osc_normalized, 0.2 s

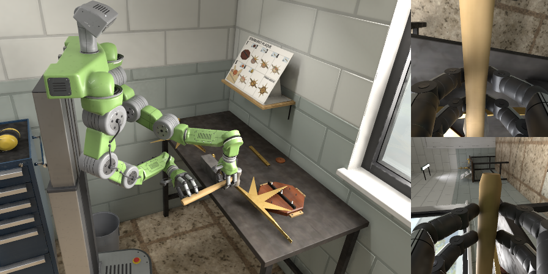R 410 -152 932, 39 -91 -12, -4 11 -99, 19, tips 18 -7 146, 18 29 147, -18 26 147, -18 -9 147. L 575 -86 921, -2 12 -99, -41 91 12, 3, tips 19 9 147, 18 -10 147, -18 -9 146, -18 7 146. Base. Camera 195 -1310 1864, 19 86 -48, 98 -20 5

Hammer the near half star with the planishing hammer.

[0.000, 0.000, 0.000, 0.000, 0.000, 0.000, 0.96, -0.001, 0.082, -0.063, 0.000, -0.126, -0.077, 0.000, -0.125, -0.083, 0.000, 0.114, -0.099, 0.000, 0.000, 0.000, 0.000, 0.000, 0.000, 1.00, 0.000, 0.000, 0.000, 0.000, 0.000, 0.000, 0.000, 0.000, 0.000, 0.000, 0.000, 0.000, 0.000, 0.000, 0.000]
